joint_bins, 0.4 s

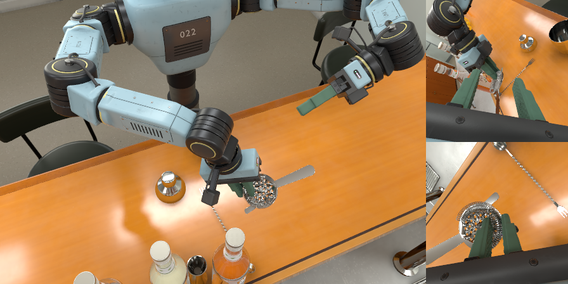R joints 108 18 -102 67 -67 70 -104, 581 -41 1176, 19 32 -93, -45 -81 -37, 15. L joints 109 41 -92 75 -29 69 -119, 520 107 1319, -1 -87 -50, -50 43 -75, 50. Torso joints 361. Camera 863 -238 1841, -53 22 -82, 38 93 1

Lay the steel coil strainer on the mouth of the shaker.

139 154 148 149 165 156 98 0 128 128 128 127 128 128 128 115 127
